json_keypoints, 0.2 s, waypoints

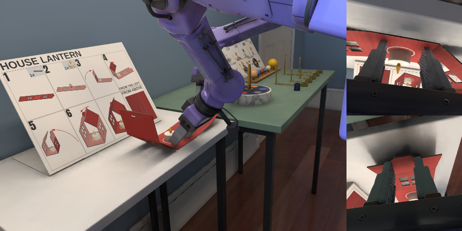R 535 -247 51, 3 33 -95, -100 8 0, 31. L 512 -59 20, 65 -4 -76, 7 100 0, 50. Base. Camera 115 566 337, 53 -79 -32, -84 -53 -7
{"right": {"points": [531.4, -285.7, 164.3, 559.7, -248.7, 50.8, 509.3, -244.5, 50.9]}, "left": {"points": [434.7, -54.0, 111.4, 514.5, -24.0, 20.0, 509.7, -93.9, 19.8]}, "base": [0.0, 0.0, 0.000]}

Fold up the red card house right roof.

{"right": {"points": [534.9, -247.7, 194.3, 546.2, -233.7, 75.3, 525.8, -232.2, 75.3]}, "left": {"points": [435.6, -53.6, 108.1, 514.8, -24.1, 16.0, 509.7, -93.9, 15.9]}}
